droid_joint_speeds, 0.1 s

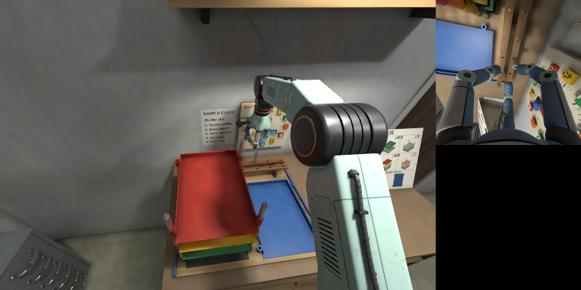R joints 4 34 62 1 75 16, 597 -41 242, 1 0 -100, 94 -35 1, 32, tips 0 -24 147, 21 12 147, -21 12 147. Torso joints 253. Base. Head -8 40. Camera 58 199 710, 75 -10 -65, -13 -99 0

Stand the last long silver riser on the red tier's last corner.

[0.12, 0.46, -0.35, 0.04, -0.06, -0.12, 0.77, 0.000, 0.000, 0.000, 0.000, 0.000, 0.000, 0.000, 0.000, 0.000, 0.000, 0.000, 0.000, 0.00, 0.00, 0.00]
